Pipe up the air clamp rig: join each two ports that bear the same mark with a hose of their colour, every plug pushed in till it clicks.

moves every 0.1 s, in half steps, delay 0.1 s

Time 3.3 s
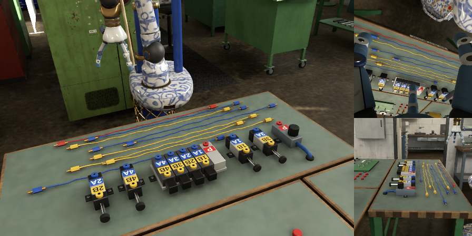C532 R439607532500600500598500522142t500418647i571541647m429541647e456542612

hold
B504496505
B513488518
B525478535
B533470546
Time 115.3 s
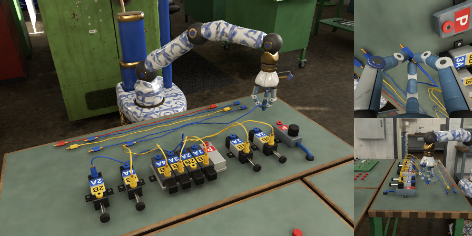C532 R583650513497600494457493410009t500483647i509504645m490504645e520591566

R470482442464470512500
R471486446465470510500
R472488452463468508500e483464545
R475492457464468506500
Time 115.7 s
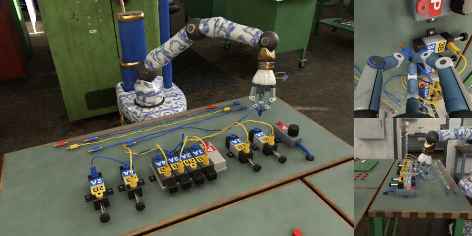C532 R577647500493594468479467408009t500483647i509504645m490504645e518586571

R478498464463470502500
R482502469463470500500
R488504481467474501500
R492508490473478500500
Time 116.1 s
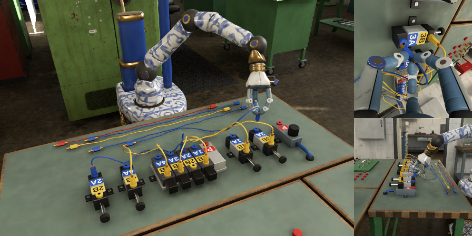C532 R573645491500582443500443418009t500483647i509504645m490504645e513579580

R495510495482484498500
R496508499490492498500
R498506500496496499500
hold
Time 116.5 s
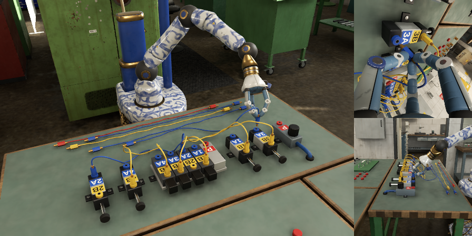C532 R572646489508574433508432427009t500483647i509504645m490504645e511576586

hold
hold
R503504507
R502508509
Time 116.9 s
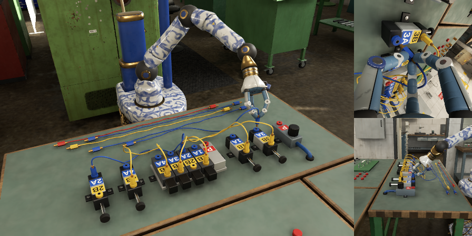C532 R572647489509573432509432428009t500483647i509504645m490504645e511576586

R501510506
R498510500
R497510495
R497508495
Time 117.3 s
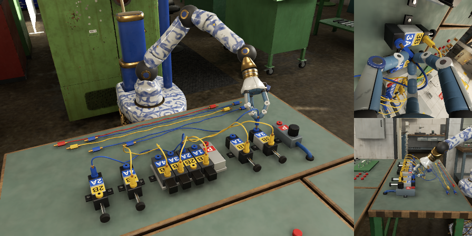C532 R572649490509573432509432428009t500483647i509504645m490504645e512577587

R499508498
R500508500
hold
hold
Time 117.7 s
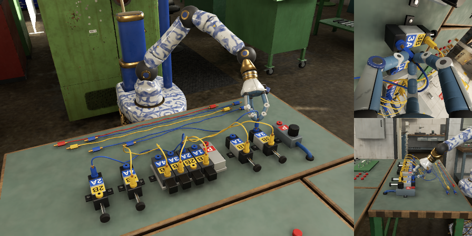C532 R572651489509573432509432428009t500483647i509504645m490504645e512577586

hold
R500510502
R500518502
R500522502
R500524502
